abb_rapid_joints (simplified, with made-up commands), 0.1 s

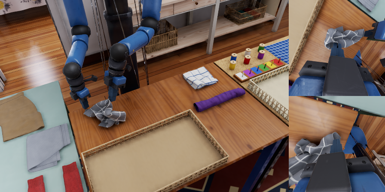R joints 6 -5 98 1 -92 46, 397 -248 48, 3 2 -100, -80 -60 -3, 0. L joints -34 14 90 8 -84 -21, 477 -100 146, 21 -30 -93, -83 -56 0, 2. Torso joints 785. Base. Camera 1243 -28 872, -71 7 -70, 17 98 -7
T_ROB_R: MoveAbsJ [6.4,-5.0,97.9,1.0,-91.9,46.4], v10, fine, tool0;
T_ROB_R: g_MoveTo 0.0;
T_ROB_L: MoveAbsJ [-34.3,14.0,89.7,8.0,-84.1,-21.0], v10, fine, tool0;
T_ROB_L: g_MoveTo 1.9;
Set_torso [785.0];
Set_base [0.0,0.0,0.0];

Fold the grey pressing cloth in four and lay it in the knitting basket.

T_ROB_R: MoveAbsJ [6.1,-5.2,98.1,0.6,-91.7,43.7], v20, fine, tool0;
T_ROB_R: g_MoveTo 7.0;
T_ROB_L: g_MoveTo 1.0;
Set_base [0.0,-0.1,0.0];
